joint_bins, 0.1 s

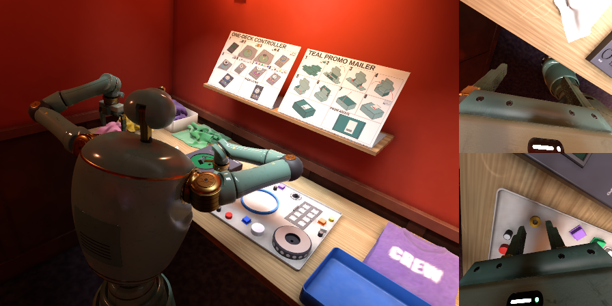R joints 114 46 -102 134 -117 97 -53, 378 -161 50, 0 1 -100, 94 34 1, 41. L joints 169 83 -130 122 164 -140 93, 366 399 199, 0 1 -100, 0 -100 -1, 110. Torso joints 231. Base. Camera -570 -565 826, 81 32 -49, 42 -90 11

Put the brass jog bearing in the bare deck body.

128 128 128 128 128 128 128 95 128 128 128 128 128 128 128 255 128 128 128 128
